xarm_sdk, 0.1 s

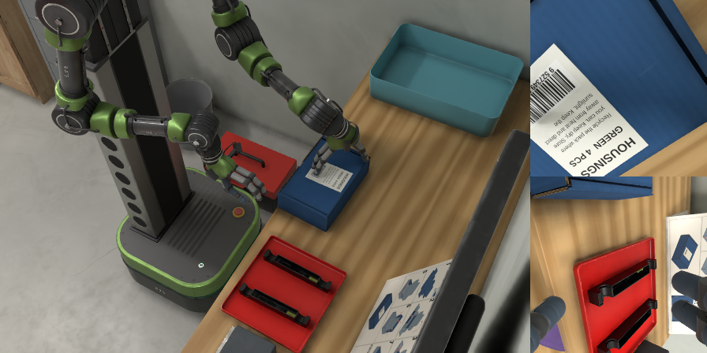R 440 -162 147, 78 -3 -63, 63 -2 78, 77, tips 0 -48 145, 12 46 147, -12 46 147. L 590 83 102, 0 0 -100, 74 68 -1, 126, tips 0 75 146, 12 -75 146, -12 -74 147. Base. Camera 1010 -932 1522, -33 49 -80, 86 50 -5
right.set_servo_cartesian([440.0, -162.4, 147.4, 129.1, 0.3, 87.7])
right.set_gripper_position(519)
right.move_thumb(0.0, -47.8, 145.4)
right.move_index(11.5, 46.4, 147.0)
right.move_middle(-11.5, 46.3, 146.8)
left.set_servo_cartesian([589.6, 82.5, 101.9, -179.7, 0.1, 132.7])
left.set_gripper_position(850)
left.move_thumb(0.0, 74.9, 145.9)
left.move_index(11.5, -74.9, 146.3)
left.move_middle(-11.5, -74.1, 146.9)
base.move(0.0, 0.0, 0.0)

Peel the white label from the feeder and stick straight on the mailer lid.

right.set_servo_cartesian([441.1, -162.2, 147.0, 129.1, 0.4, 87.6])
right.set_gripper_position(538)
right.move_thumb(0.0, -49.2, 145.3)
right.move_index(11.5, 48.3, 146.9)
right.move_middle(-11.5, 48.0, 146.6)
left.set_servo_cartesian([573.5, 83.7, 98.4, -185.9, -0.3, 132.7])
left.set_gripper_position(849)
left.move_thumb(0.0, 74.6, 145.8)
left.move_index(11.5, -73.7, 146.2)
left.move_middle(-11.5, -74.3, 146.8)
base.move(0.1, 0.2, 0.0)
